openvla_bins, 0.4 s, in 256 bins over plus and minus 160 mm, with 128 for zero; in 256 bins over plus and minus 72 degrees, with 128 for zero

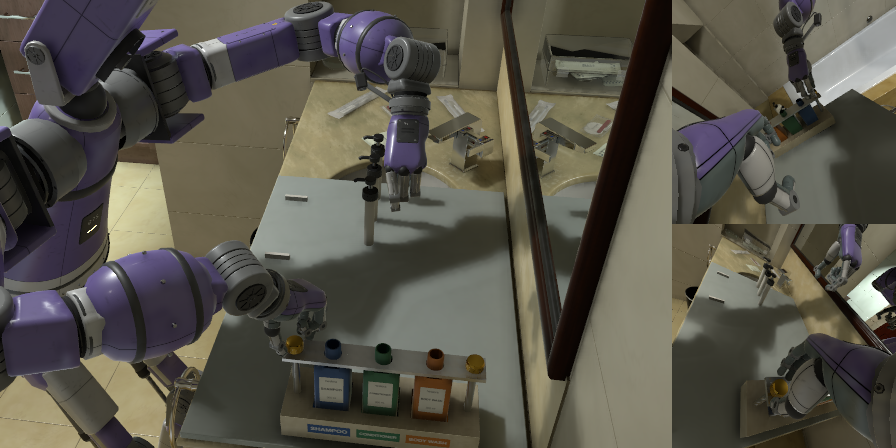R -62 168 1004, 0 80 59, 66 -45 61, 34, tips 15 23 124, 24 71 125, 6 71 125, -10 40 66. L 97 -41 1123, 0 79 61, 9 -61 79, 32, tips 16 -15 109, 16 -79 109, 6 -44 74, -10 -40 66. Base. Camera 921, 0 -80 -60

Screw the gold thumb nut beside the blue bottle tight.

128 128 128 128 70 85 90 128 128 128 128 128 128 128 128 128 128 128 128 128 128 128 128 128 128 85 128 128 128 128 128 128 128 128 128 128 128 128 128 128 128
